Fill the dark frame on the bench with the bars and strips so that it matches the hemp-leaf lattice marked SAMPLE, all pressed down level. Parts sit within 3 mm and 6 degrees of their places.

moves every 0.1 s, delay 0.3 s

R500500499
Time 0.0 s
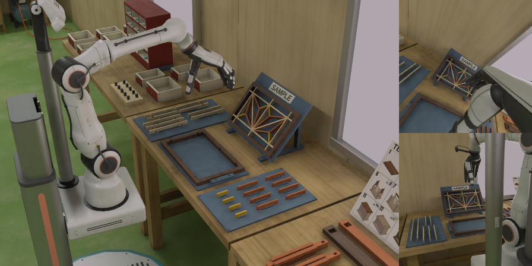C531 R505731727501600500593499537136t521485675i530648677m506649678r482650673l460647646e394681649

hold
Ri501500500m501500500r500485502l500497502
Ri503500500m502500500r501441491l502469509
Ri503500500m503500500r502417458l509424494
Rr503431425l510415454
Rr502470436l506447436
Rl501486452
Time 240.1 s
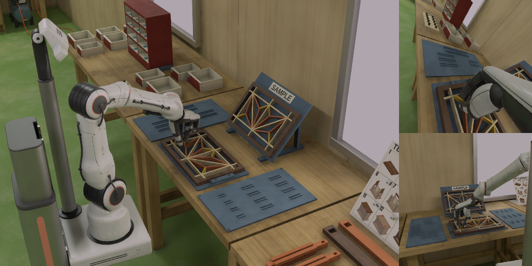C531 R476798735503600507531493595003t521554676i533578678m508578678r486561579l469560572e411693625

Rt500498499m500503500r501500500l499500500
Ri500501500
Rm500501500
Rr499500500l501500500
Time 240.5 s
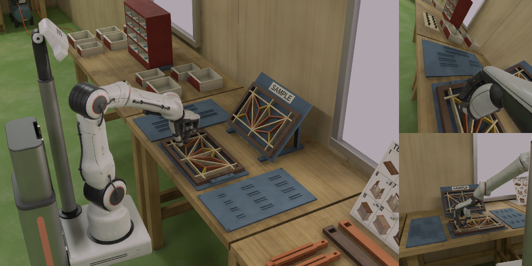C531 R476798735503600507531493595007t521552676i533581678m508581678r486561579l469560572e411693625

R500500499
hold
R500494499
R500486499499500500500
R497485498497500501500t500500501r500498503l501498503
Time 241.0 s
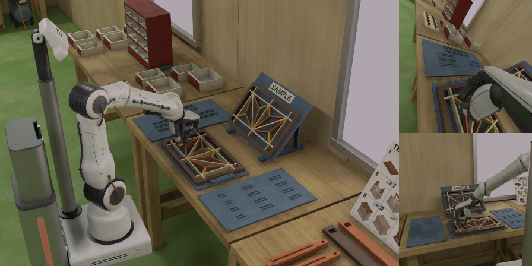C531 R476798735503600507531493595009t521551675i533582678m508582677r486561580l468560572e411693625

R495491495494500502500t500499501i500501500m501501500r500499505l501499505
R495497494493499503500r500496507l501499506
R496501495493499503500t501499500r500498508l500499503
R497506496r500499506l501497505
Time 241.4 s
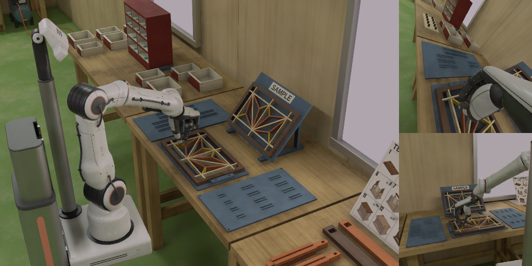C531 R476794735502600505531495595009t521551676i533582678m508582677r486560580l468559573e410693624

R499508498r500501505l501497504
R500508499r500500503l501498504
R500506499r500500503l501500503
R500504499
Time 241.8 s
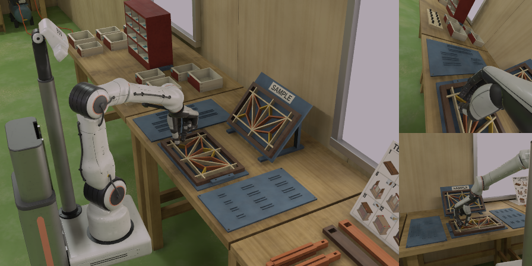C531 R473795733499600496530504595011t521550676i533583678m509583677r486557590l469557579e411693625

R500502499
R500501499
hold
hold
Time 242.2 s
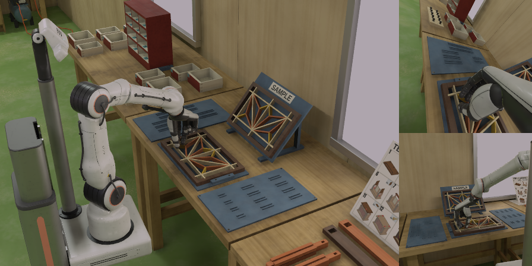C531 R473798733499600496530504595011t521550676i533583678m509583677r486557594l470555584e412693626

R500496499t500494501i501507501m500506501
R499490499t500489501i501515501m500511501
R498480499t500489500i500512500m500510500
R495472500i500506500
R485464502
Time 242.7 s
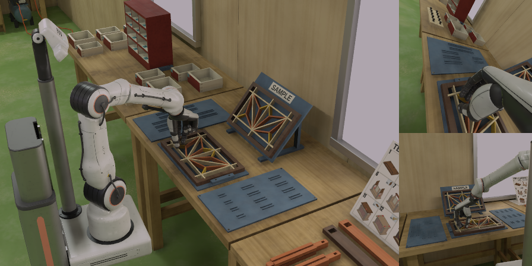C531 R473797733499600496530504595018t521547677i534586678m509586678r486557594l470555584e412693626

R474461504i500499500m500501500
R463462505
R456469506
R453475507
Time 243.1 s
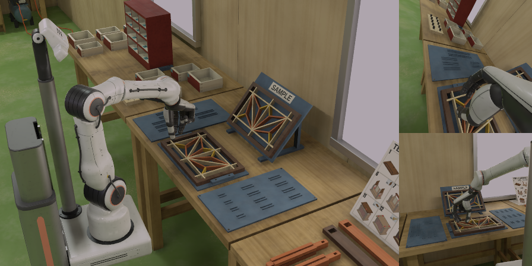C531 R469784733499600496530504595035t521538676i534596678m509594678r486557594l470555584e409693621

R453481508
R460487506
R467491505
R478495503
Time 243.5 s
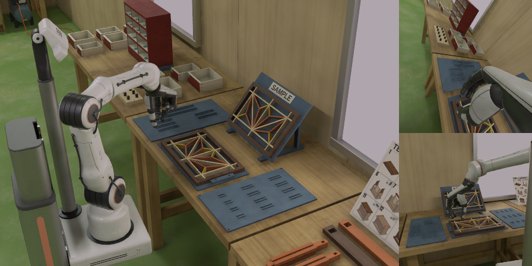C531 R450771736500600496530504595035t521538676i534595678m509595678r486557594l470555584e406694612

R487498502
R494499500
hold
hold
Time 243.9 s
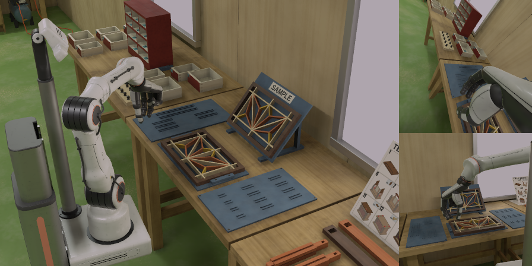C531 R438768738500600496530504595035t521538676i534595678m509595678r486557594l470555584e408695608

hold
hold
hold
hold
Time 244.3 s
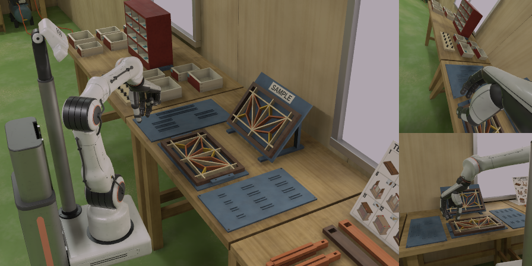C531 R436768738499600496530504595035t521538676i534595678m509595678r486557594l470555584e409695608

hold
hold
hold
hold
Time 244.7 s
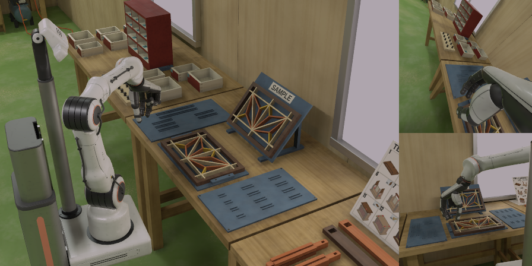C531 R436768738498600496530504595035t521538676i534595678m509595678r486557594l470555584e409695608

hold
hold
hold
hold
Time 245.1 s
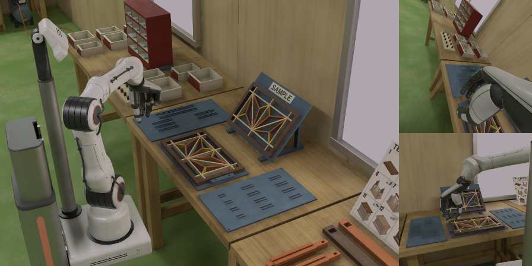C531 R436768738498600496530504595035t521538676i534595678m509595678r486557594l470555584e409695608

done
